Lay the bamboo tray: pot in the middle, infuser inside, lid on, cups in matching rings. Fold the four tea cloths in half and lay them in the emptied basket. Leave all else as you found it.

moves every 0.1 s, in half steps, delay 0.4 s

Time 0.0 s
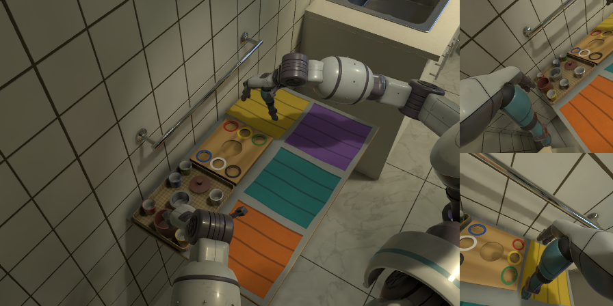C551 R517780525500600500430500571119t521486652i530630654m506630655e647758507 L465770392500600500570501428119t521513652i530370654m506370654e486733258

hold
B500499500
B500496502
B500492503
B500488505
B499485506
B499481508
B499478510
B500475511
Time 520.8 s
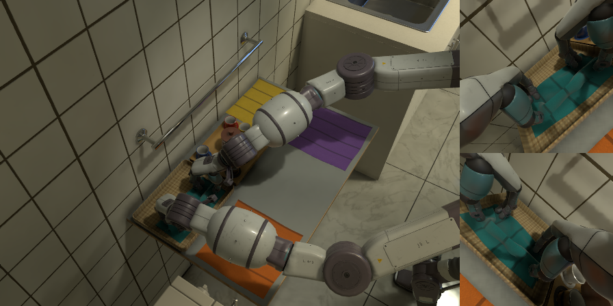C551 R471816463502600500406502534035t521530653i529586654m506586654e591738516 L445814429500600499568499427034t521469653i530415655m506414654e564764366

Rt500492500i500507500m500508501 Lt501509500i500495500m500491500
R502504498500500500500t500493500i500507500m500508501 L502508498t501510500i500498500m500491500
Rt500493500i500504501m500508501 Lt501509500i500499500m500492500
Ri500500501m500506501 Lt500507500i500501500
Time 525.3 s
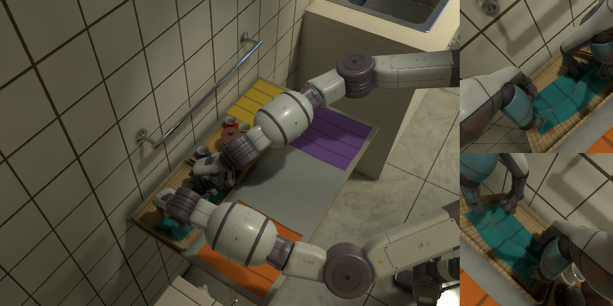C551 R472816463501600500406501534040t522529653i530590654m506589654e592738517 L446806430500600500568500427049t521476653i530407654m506406654e564762364

L498514500500500502500t500496500i500502500m500501500
L500514500t499500500i500501500
L500514500t500499500i500501500m500501500
L500512500t500494499i500504500m500502500
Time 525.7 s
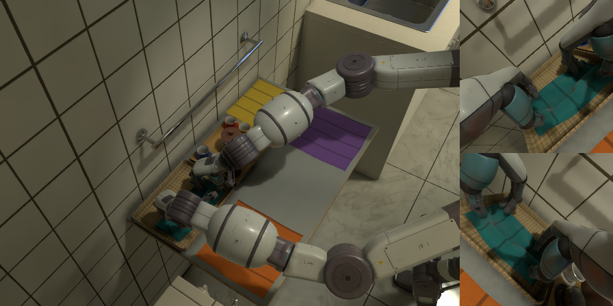C551 R472816463501600500406501534040t522529653i530590654m506589654e592738517 L445809430499600501568502427042t522473653i530411654m506411654e565764365

L500508498t501500500i500499500m500499500
L500506500t500496500i500502500m500502500
Lt501492499i500505499m500503499
L500502500m500504499
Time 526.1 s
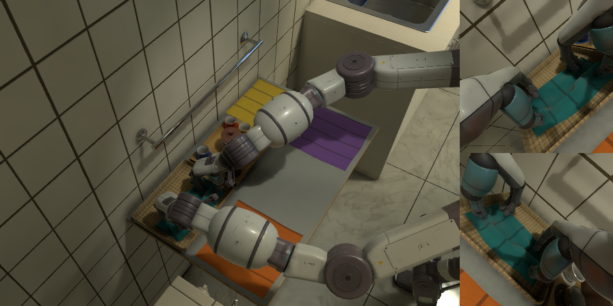C551 R472816463501600500406501534040t522529653i530590654m506589654e592738517 L445812430498600501568502427041t521472653i530411654m506411654e565765365

Lt500494499
Lt499499500i500501500m500502500
Lt499502501i500499501
Lt500503501m500501501
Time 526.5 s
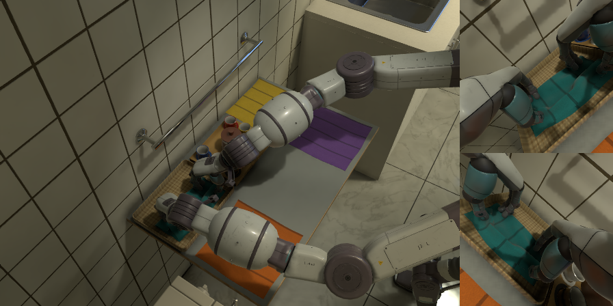C551 R472816463501600500406501534040t522529653i530590654m506589654e592738517 L445813430498600501568502427031t522465653i530415654m506413654e565766365

R500502500500500502500
R500502500501500504500t500498500 L500502500t500501500i500501500m500501500
R500502500501500504500m500501500 Lm500501500
L500504500
R500502500t500498501 Lt500501500
Rm500500501 L500504500
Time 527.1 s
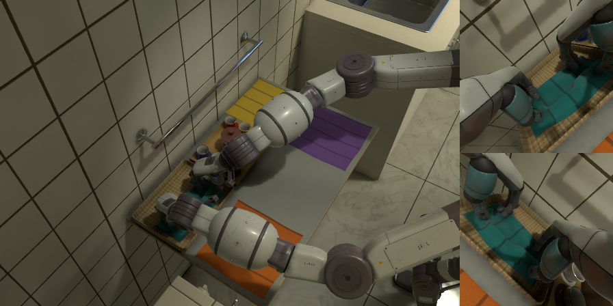C551 R472816463501600500406501534040t522529653i530590654m506589654e592738517 L445813430498600501568502427028t522464653i530416654m506416654e565766365

Rt500498501 Li500499500
R500504500 L500504500
Rt500498500
Rt500498500
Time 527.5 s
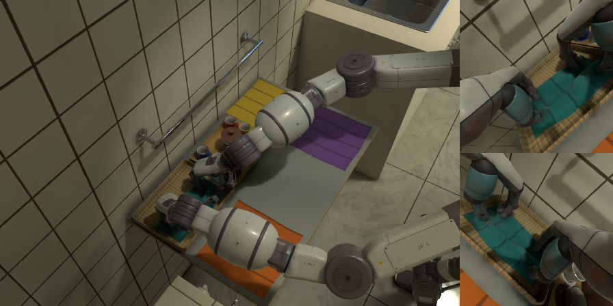C551 R472816463499600500406499534041t521528653i530590654m506590654e592738518 L445814430498600501568502427027t522465653i530417654m506417654e565766365

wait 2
Rt500496500i500502500m499503499
R498504500t500495500 L496502503t500502500m500499500
R496502501m499504500 L497502505t500504500i500499500m500498500
R494502503t500493500i500503500m500505500 L497504505t500507500i500495500m500495500
R494502503502500502500 L495502505t500504500i500498500m500498500
R494502501t500492500i500505500m500507500 Lt500507501i500495500m500496500
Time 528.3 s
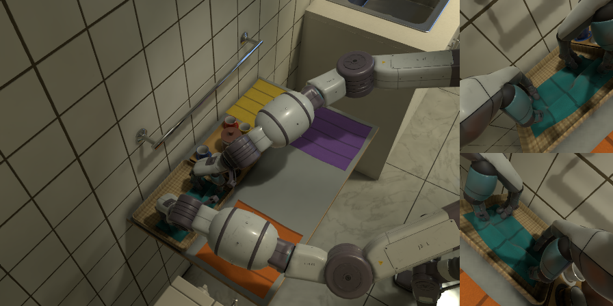C551 R472816463499600500406499534044t521526653i530591654m506590654e592738518 L445814430498600501568502427028t522465653i530417654m506417654e565766365

R494502501t500495501i500502500m500504501 L497502505i500498500m500498500
R494504501t500492500i500504500m500504500 L497502505t500509501i500495500m500495500
R494502501t500494500 L497504505t500506500i500498500m500498500
Rt500492500i500505500m501505500 L496504503t500508500i500496500m500496500
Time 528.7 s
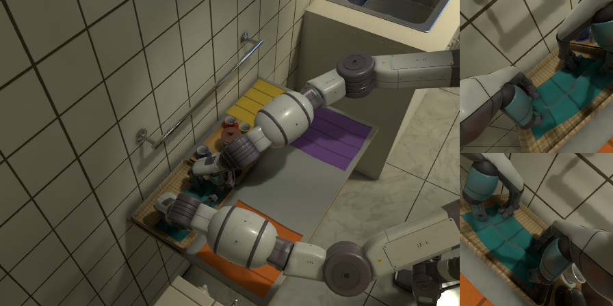C551 R471816463499600501406498534054t521520653i530594654m505595654e592738517 L444814431499600501568502427036t521470653i530413654m506413654e565765367

R494502501t500495500i500503500m501502501 L496504503t500505500i500499500m500499500
R494502501500500502500t500494500i500505500m500504500 L496502503t500508500i500495500m500495500
R494502503m500502500 L496502503t500505500i500498500m500498500
R494502503t501495500i500505500m500504500 L496504503t501508500i500495500m500495500
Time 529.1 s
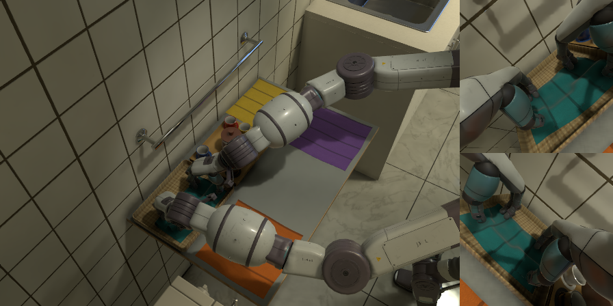C551 R470816463499600501406498534064t521514653i530598654m505600654e591738516 L444814432499600501568502427047t521476653i530409654m506409654e564765368

R494502503 L494502503t501504500i500498500m500498500
R494502501t500495500i500505500m500504500 L494502503t501507500i500493500m500495500
Ri500503500 L497502505502500502500t500507500i500493500m500495500
R498504500 L498502502i500495500
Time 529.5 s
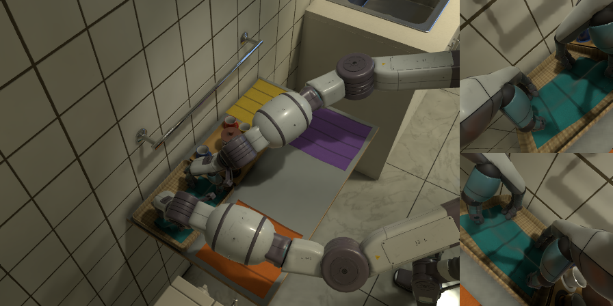C551 R469816464498600501406498534074t521508653i530603654m506604654e591738515 L443814433499600501568502427056t521482653i530406654m506405654e564765369

R498502502t500499500
Rt501500500 Lt500502500
Rt500501500 Lt499500500
Rt500502500 Lt500499500
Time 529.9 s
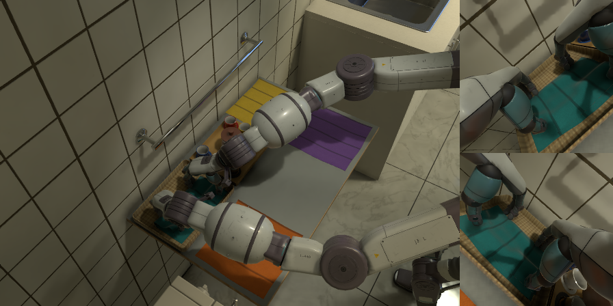C551 R468816464498600501406498534083t521504653i530608655m506608654e591738514 L442814433498600502568503427069t522489653i530399654m506400654e563764370

Rt500503500 Lt500495500i500502500m500501500
Rt500503500 Lt500491500i500505500m500502500
Rt500503500 Lt500489500i500506500m500503500
Rt500503500 Li500505500m500503500
Rt500503500 Lt500492500i500504500m500504500
Rt499503500 Lt500493500i500504500m500504500
